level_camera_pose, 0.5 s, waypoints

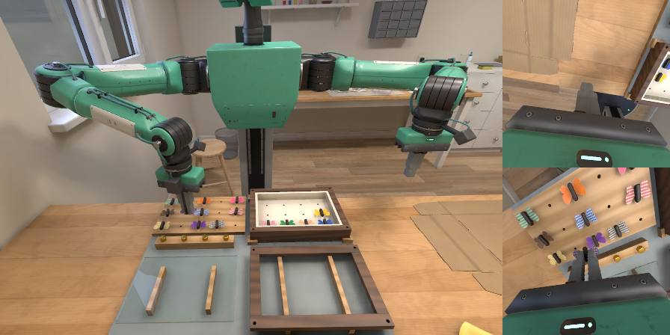R -185 430 491, 0 100 -1, 96 0 -26, 7. L 416 363 536, 0 100 -1, -100 0 -1, 0. Base. Camera 528, -2 53 85, 100 3 0
R454607373500600499596500474007 L604591384500600499400500499000 B500500500

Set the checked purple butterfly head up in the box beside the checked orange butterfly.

R482607375500600500531500405004 L604591384499600501400499500000 B500501499
